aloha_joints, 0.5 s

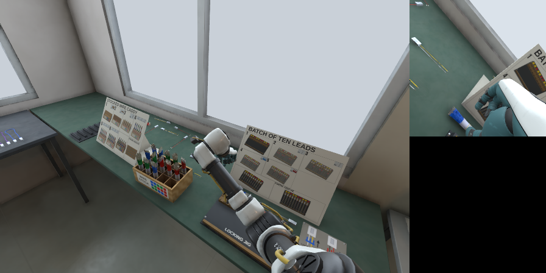R joints 24 33 94 0 -102 54, 462 -506 928, -10 1 -100, 42 -90 -5, 19, tips 15 23 124, 15 71 125, 6 43 74, -10 40 66, -22 39 59. Torso joints 349. Base. Head -40 32. Camera 78 -63 1470, 63 -55 -55, -64 -76 2
[0.412, 0.573, 1.649, -0.004, -1.786, 0.951, 0.20, 0.015, 0.023, 0.124, 0.015, 0.071, 0.125, 0.006, 0.043, 0.074, -0.010, 0.040, 0.066, -0.022, 0.039, 0.059, 0.349, 0.000, 0.000, 0.000, -0.700, 0.551]

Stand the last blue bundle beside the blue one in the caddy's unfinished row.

[0.151, 0.782, 1.669, 0.176, -1.766, 1.165, 0.20, 0.015, 0.023, 0.124, 0.015, 0.071, 0.125, 0.006, 0.043, 0.074, -0.010, 0.040, 0.066, -0.021, 0.039, 0.059, 0.349, 0.000, 0.000, 0.000, -0.698, 0.551]
